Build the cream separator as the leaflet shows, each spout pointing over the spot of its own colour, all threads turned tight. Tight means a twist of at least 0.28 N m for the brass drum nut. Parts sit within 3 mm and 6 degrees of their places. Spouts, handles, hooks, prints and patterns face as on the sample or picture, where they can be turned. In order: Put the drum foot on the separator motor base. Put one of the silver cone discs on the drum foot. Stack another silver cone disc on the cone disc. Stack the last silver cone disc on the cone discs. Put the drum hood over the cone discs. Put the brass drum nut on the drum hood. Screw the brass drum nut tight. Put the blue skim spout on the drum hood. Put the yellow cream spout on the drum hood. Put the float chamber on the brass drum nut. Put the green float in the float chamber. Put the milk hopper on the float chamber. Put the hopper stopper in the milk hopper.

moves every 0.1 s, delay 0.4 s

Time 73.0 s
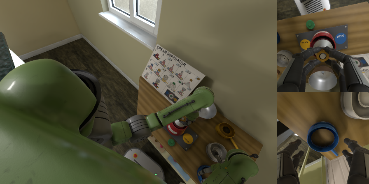C556 R601689238501597476600500506115t518434646i518565647m482565647r482435647e539635206 L567661310500600500461500592008t520511646i518487646m482488645r482513646e498620283

L499499500500559500500i501524488m501520490r501476488
L499499500500559500500i501524489m502520491r501477489e500501500
L499499500500559499500i502524489m502520491r502477489e499500500
L498499500500559499500i502524489m502520491r502477489
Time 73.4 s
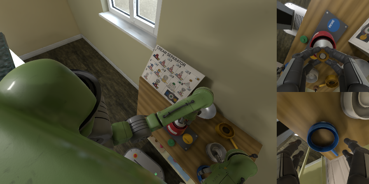C556 R601690238501597476600500506115t518434646i518565647m482565647r482435647e539636206 L567662310500600500541501591008t519511646i518487646m482488645r482513646e498621284

L499499500500560500500i502524489m502520490r502477489
L499499500500559500500i502524489m502520490r502477489
L499499500500558500500t499488495i501520491m502517492r501480491
L499499500500540499500t499495498i501509497m501508497r501491497
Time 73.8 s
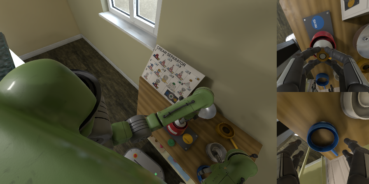C556 R601690238501597476600500506115t518434646i518565647m482565647r482435647e539636206 L567662310499600500591501541008t519511646i518487646m482487646r482513646e498621284

Lt500501500i500500501m500499500r500501500
L499499500500501500500i500499500
L499499500500496500500t500501499i500499499m500499499r500501499
L499499499500479500500t500501499i500498499m500498499r500501499
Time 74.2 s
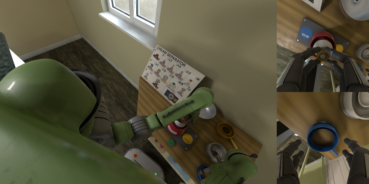C556 R601690238501597476600500506115t518434646i518565647m482565647r482435647e539637206 L567662310499600500587500451008t519511646i518487646m482488646r482513646e499624284

L499499499500458500500t500504500i500496500m500496500r500503500
L499499499500445500500t499511500i500490500m500489500r500509500
L498499500500442500500i500490500m500489500r500509500
L498499500501441500500t499506500i500494500m500493500r500506500
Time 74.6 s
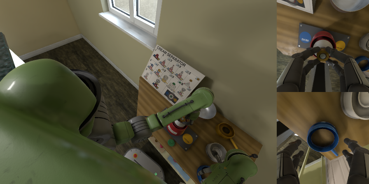C556 R601690237501597476600500506115t518434646i518565647m482565647r482435647e539636206 L567662310500600500581500441013t519514646i518484646m482485646r482516646e499624284

L499500500501441500500m500498501
L499500499500442500500i500501501m500501501
L499499499500442499500e498494500
L499499500500442499500i500501500
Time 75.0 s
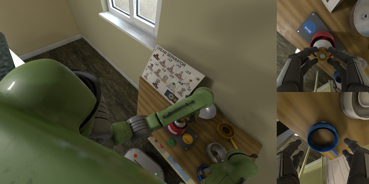C556 R601690237501597476600500506115t518434646i518565647m482565647r482435647e539636206 L567662310500600500600500505030t519523646i518477646m482477646r482522646e498621283

L499499500500441500500
L499500500500441500500
L499500499500441500500
L499499499500442500500
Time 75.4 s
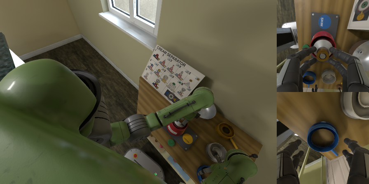C556 R601690237501597476600500506115t518434646i518565647m482565647r482435647e539636206 L567662310500600500564500577033t518524646i518475647m482475647r482525646e497617283

L499499499500442500500
L499500500500441500500
L499499500501441500500
L499499500501442500500e499495500
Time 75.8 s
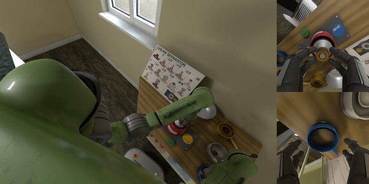C556 R601690237501597476600500506115t518434646i518565647m482565647r482435647e539636206 L567662310500600500487500599032t518524646i518476646m482475647r482525646e496613283

L499499499500442500500e500500500
L499500499500441499500e500502500
L499499500500441499500e500500500
L499500500500442500500e500500500
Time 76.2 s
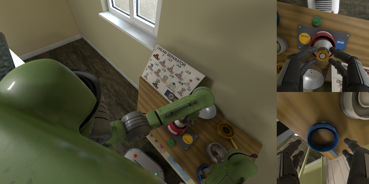C556 R601690237501597476600500506115t518434646i518565647m482565647r482435647e539636206 L567662310500600500418500557032t518524646i518476646m482475647r482525646e496608282

L499499500500442500500e501500500
L499500499500441500500e500500500
L499499499500441500500e500500500
L499499500500441500500e500500500
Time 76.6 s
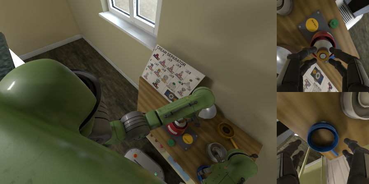C556 R601689237501597476600500506115t518434646i518565647m482565647r482435647e539636206 L567661310500600500402500478032t518524646i518476646m482475647r482525646e496608282

L499499500501442500500e500500500
L499499500501441500500e499500500
L498500499500441500500i500501501m500502500r500500501e499501500
L499500499500441499500t500494501i500507501m500508500r500494501
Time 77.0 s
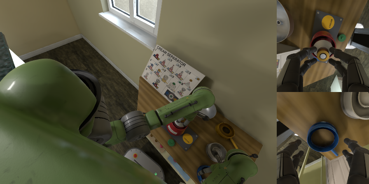C556 R601689237501597476600500506115t518434646i518565647m482565647r482435647e539636206 L567662310500600500450500413032t518524646i518476646m482475647r482525646e496608282

L499500500501443500500t500489500i500512500m500512500r500489500e499496500
L499499500501460500500t500489500i500512499m500511500r500488500
L499499500500482500500t500495500i500507500m500506500r500494500
Lt500498499i500503499m500504498r500498499
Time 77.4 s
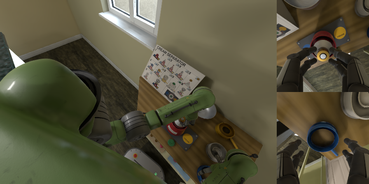C556 R601689238501597476600500506115t518434646i518565647m482565647r482435647e539636206 L567661310499600500530500405032t518524646i518476647m482476647r482525646e496608283

Lt500492496i500511495m500514494r500489495
Lt500485493i500520490m500522489r500479490
L499499499500501500500t500482491i500525487m500527486r500474487
L499498499500504500500t500486494i500521490m500522490r500478490
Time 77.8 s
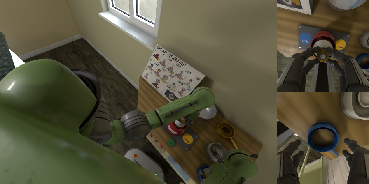C556 R601689238501597476600500506115t518434646i518565647m482565647r482435647e539636206 L567661310500600500576500435014t518516647i518486647m482484648r482516647e496606282

L499498499500521499500
L499498500500542499500
L499499500500555500500t499487494i500522489m500523489r500477489
Re500499500 L499499499500558500500t499485493i500525487m500526487r500474487e503512501
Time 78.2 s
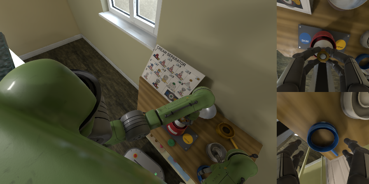C556 R601689237501597476600500506115t518434646i518565647m482565647r482435647e539636206 L567662310499600500576500435009t519513645i518488646m482486646r482516646e496606282

L499499499500559500500t499483492i500527485m500528485r500471485
L499499499500559500500t499482491i500529484m500529484r500470484
L499499500500559500500
L499498500500559500500
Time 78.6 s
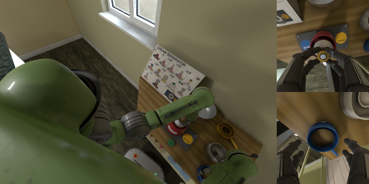C556 R601689237501597476600500506115t518434646i518565647m482565647r482435647e539636206 L567662310500600500537500407008t519512645i518488646m482487646r482516646e496608282

L498498500499559500500
L498499500499559500500
L499499500500559500500
L498499500500559500500t499485492i500526486m500526486r500472486
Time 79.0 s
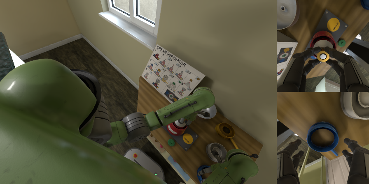C556 R601689237501597476600500506115t518434646i518565647m482565647r482435647e539636206 L567661310500600501456500410007t520511645i518488646m482487646r482516646e496612283

L498499500500559500500
L499499500500559501500t498488494i500522489m500522489r500477489
L499499500500559501500t498486493i500525487m500525487r500474487
L498499500500559500500t498484492i500527485m500527485r500471485
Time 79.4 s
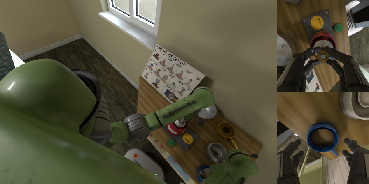C556 R601689237501597476600500506115t518434646i518565647m482565647r482435647e539636206 L567661310500600500404500471007t520511645i518488646m482487646r482516647e497616283

L498498501500559500500t498483491i500529484m500528484r500470484
L499499501500559501500e502501501
L498498501500560501500
L497498501500559500500e501497500
